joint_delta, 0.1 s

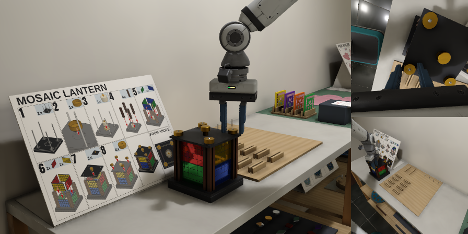R joints -28 29 102 0 49 102, 530 252 155, 0 0 -100, 96 29 0, 32. Torso joints 544. Camera 119 1107 423, 55 -80 -24, -83 -56 -2

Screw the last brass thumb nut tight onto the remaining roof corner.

R500500501501498209500
